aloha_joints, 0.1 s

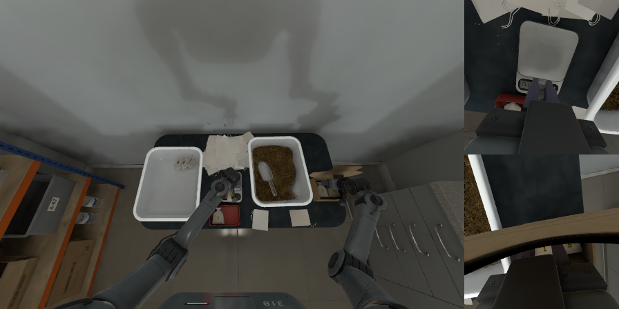R joints 3 17 38 72 -49 -60 10, 430 -534 105, 31 0 -95, 1 -100 0, 36. L joints 9 -4 -33 73 -6 -83 39, 411 4 82, 0 0 -100, -1 -100 0, 15. Torso joints 592. Base. Head 0 66. Camera 220 0 962, 41 0 -91, 0 -100 0
[0.151, -0.078, -0.572, 1.279, -0.108, -1.446, 0.676, 0.16, 0.053, 0.292, 0.655, 1.249, -0.864, -1.047, 0.175, 0.38, 0.592, 0.000, 0.000, 0.000, -0.001, 1.151]

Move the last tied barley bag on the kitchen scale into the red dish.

[0.034, -0.013, -0.649, 1.424, -0.069, -1.459, 0.721, 0.09, 0.055, 0.289, 0.664, 1.257, -0.880, -1.057, 0.184, 0.38, 0.592, 0.000, 0.000, 0.000, 0.002, 1.151]
